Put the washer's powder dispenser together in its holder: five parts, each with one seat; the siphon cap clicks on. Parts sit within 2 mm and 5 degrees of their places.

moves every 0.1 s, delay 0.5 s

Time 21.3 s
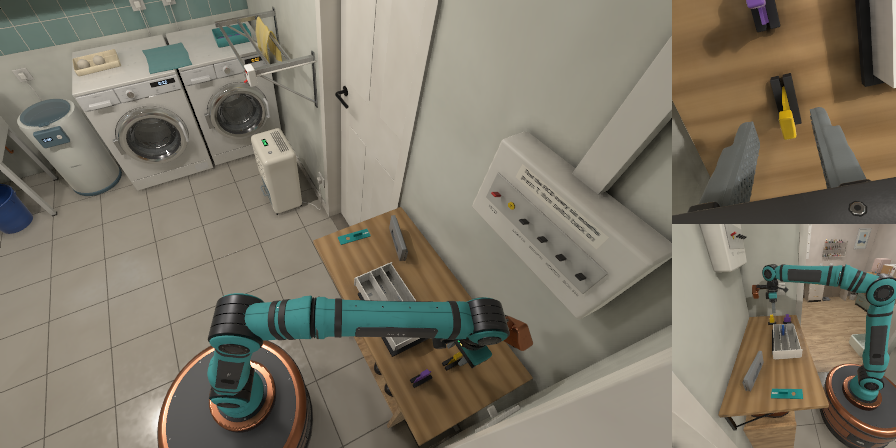C552 R582742325500600500457500590040

hold
hold
R499499500500500500472
hold
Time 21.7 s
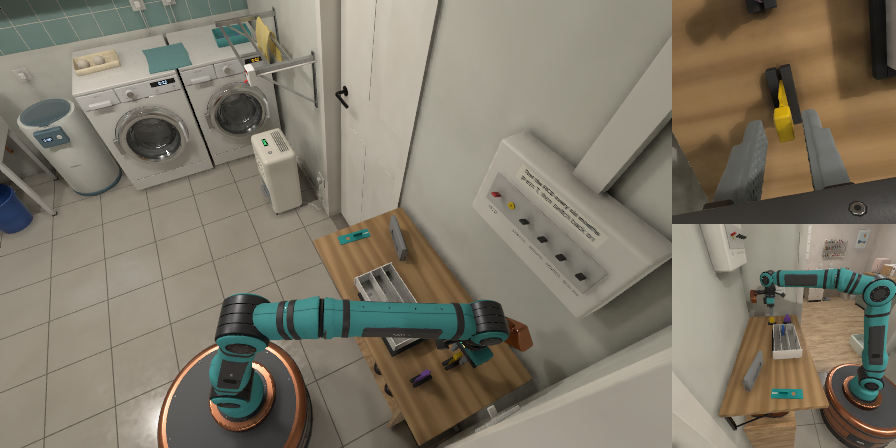C552 R586750327500600500457500590028

hold
hold
hold
hold
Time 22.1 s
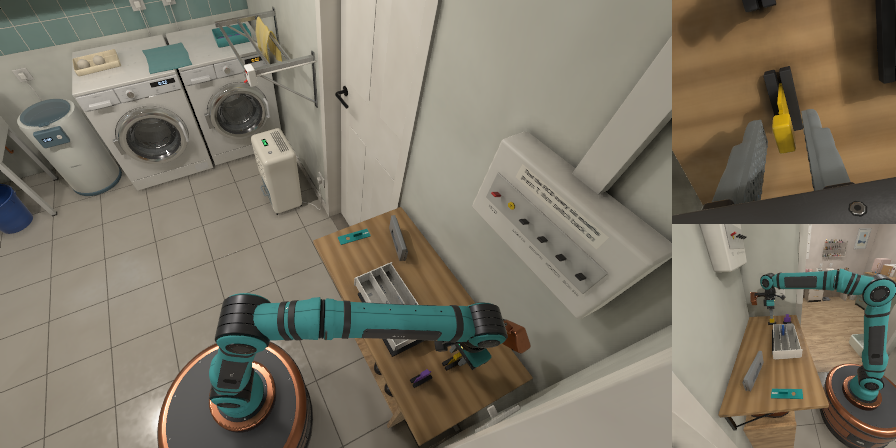C552 R586753327500600500457501590028

R498488500
R497477503
R489466514
R480464528
R471466541
R466471548
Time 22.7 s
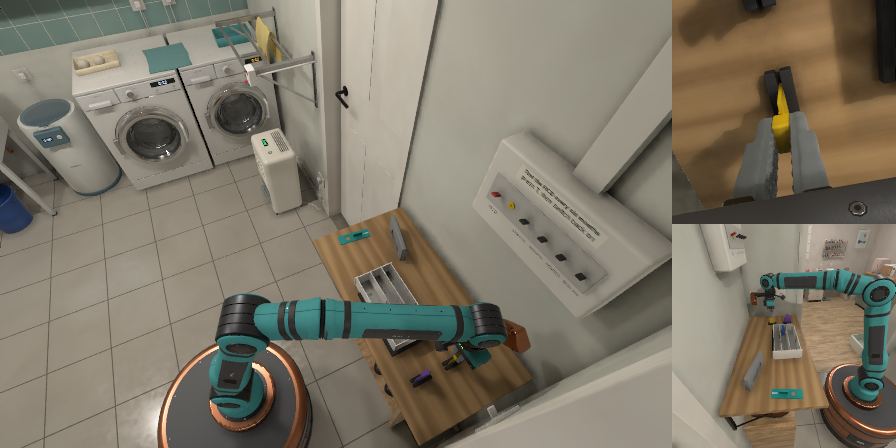C552 R586753327500600500457500590011

R463474551
R463475552
R463475552
R465479550
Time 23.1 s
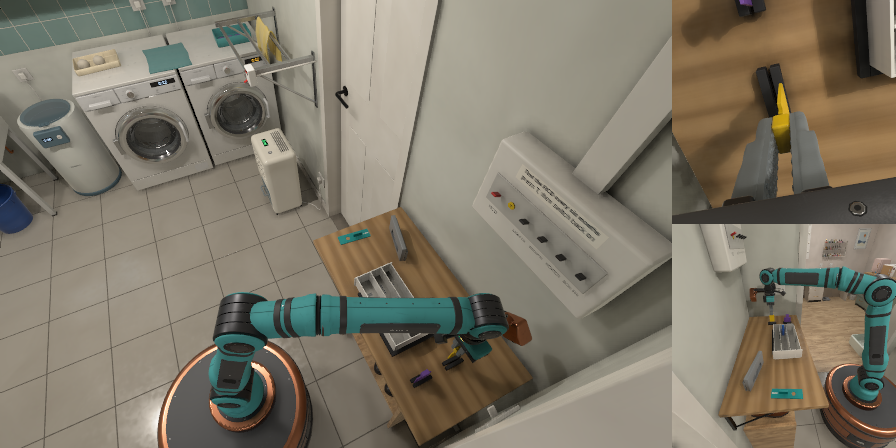C552 R583744331500600499457501590011

R470492542
R477507532
R486519519
R493522510
